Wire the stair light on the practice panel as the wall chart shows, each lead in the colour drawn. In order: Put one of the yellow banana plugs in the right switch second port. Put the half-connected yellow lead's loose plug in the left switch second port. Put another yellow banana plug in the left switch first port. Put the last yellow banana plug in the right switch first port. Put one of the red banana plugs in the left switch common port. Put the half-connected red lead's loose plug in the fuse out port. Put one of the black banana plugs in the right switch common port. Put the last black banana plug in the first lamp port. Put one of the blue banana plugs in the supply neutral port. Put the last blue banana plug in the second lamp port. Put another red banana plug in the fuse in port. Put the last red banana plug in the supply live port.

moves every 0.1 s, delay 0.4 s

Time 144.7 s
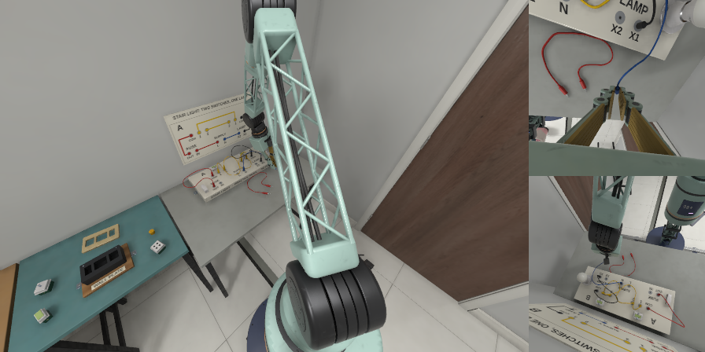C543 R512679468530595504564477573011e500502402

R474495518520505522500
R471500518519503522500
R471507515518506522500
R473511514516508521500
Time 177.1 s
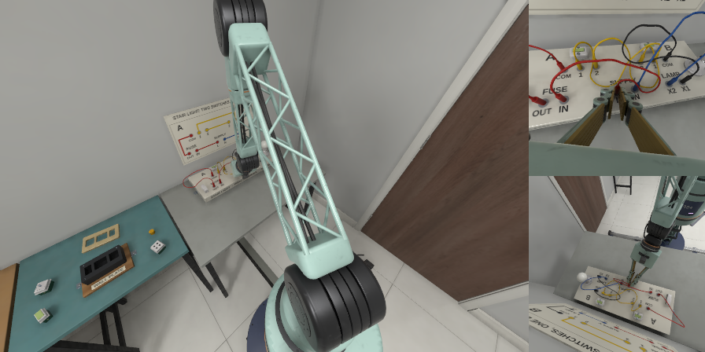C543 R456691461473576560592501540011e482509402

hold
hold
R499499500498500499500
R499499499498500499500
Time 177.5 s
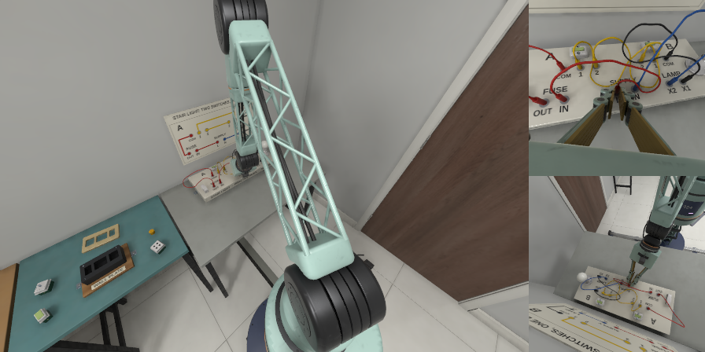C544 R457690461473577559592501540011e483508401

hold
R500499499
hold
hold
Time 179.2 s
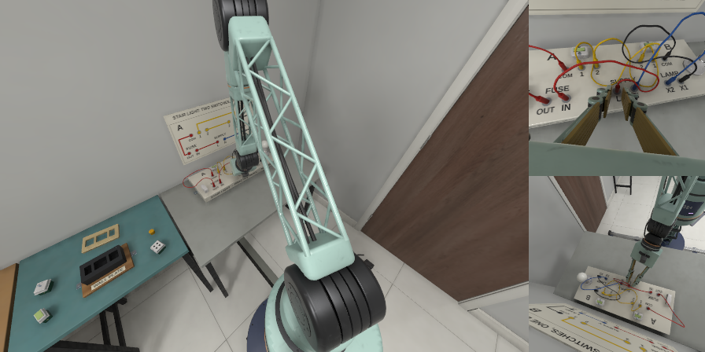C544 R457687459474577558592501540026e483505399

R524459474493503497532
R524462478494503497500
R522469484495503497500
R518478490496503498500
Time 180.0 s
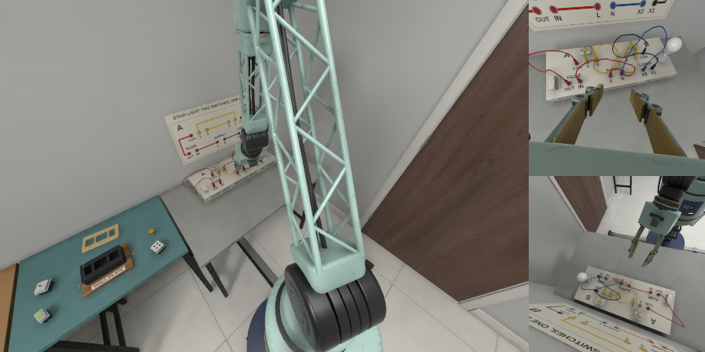C543 R473656439481584551594500534070e498471369

hold
R500500500
hold
hold
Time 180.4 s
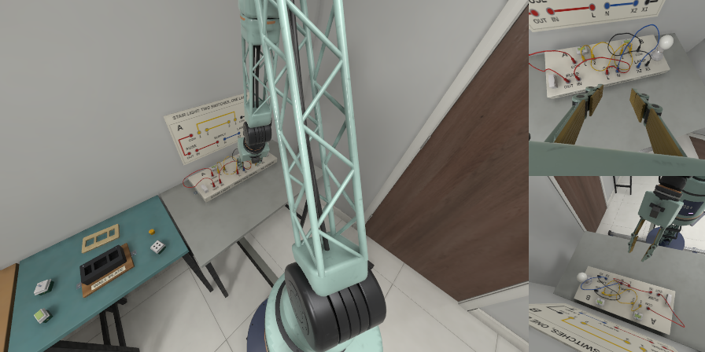C544 R477652437483585550595500532070e501467363

hold
hold
hold
hold
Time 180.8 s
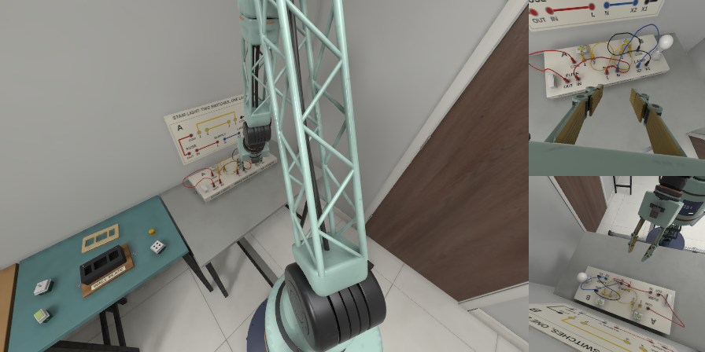C543 R477652437484585550595500532070e501467363

hold
hold
hold
hold
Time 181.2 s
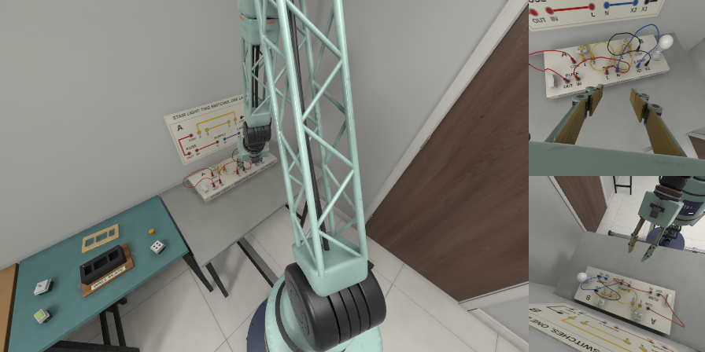C543 R477652437484585550595500532070e501467363

done
